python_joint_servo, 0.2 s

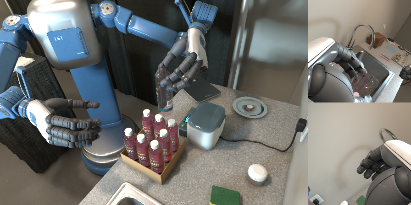R joints 61 19 -51 88 -114 32 -113, 860 176 354, -5 96 -27, 98 10 14, 90, tips 21 11 177, 30 122 178, 6 122 178, -18 123 172, -39 126 155. L joints 45 56 -9 95 87 -70 48, 794 412 392, 15 -81 -56, -98 -18 1, 45, tips 21 -37 176, 35 -101 179, 9 -106 176, -14 -61 79, -31 -59 72. Torso joints 435. Camera 1330 309 749, -76 9 -64, 19 98 -10
right.servo_j([1.066, 0.324, -0.881, 1.529, -1.991, 0.561, -1.981])
right.gripper.move(0.090)
right.move_thumb(0.021, 0.011, 0.177)
right.move_index(0.030, 0.122, 0.178)
right.move_middle(0.006, 0.122, 0.178)
right.move_ring(-0.018, 0.123, 0.172)
right.move_little(-0.039, 0.126, 0.155)
left.servo_j([0.778, 0.975, -0.156, 1.661, 1.521, -1.227, 0.829])
left.gripper.move(0.045)
left.move_thumb(0.021, -0.037, 0.176)
left.move_index(0.035, -0.101, 0.179)
left.move_middle(0.009, -0.106, 0.176)
left.move_ring(-0.014, -0.061, 0.079)
left.move_little(-0.031, -0.059, 0.072)
torso.move(0.435)

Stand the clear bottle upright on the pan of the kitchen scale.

right.servo_j([1.074, 0.340, -0.880, 1.524, -1.940, 0.564, -2.018])
right.move_index(0.030, 0.122, 0.179)
right.move_middle(0.006, 0.123, 0.178)
left.servo_j([0.631, 1.085, -0.065, 1.738, 1.482, -1.170, 0.915])
left.gripper.move(0.031)
left.move_thumb(0.027, -0.063, 0.169)
left.move_index(0.031, -0.077, 0.173)
left.move_middle(0.008, -0.105, 0.177)
left.move_little(-0.030, -0.059, 0.072)
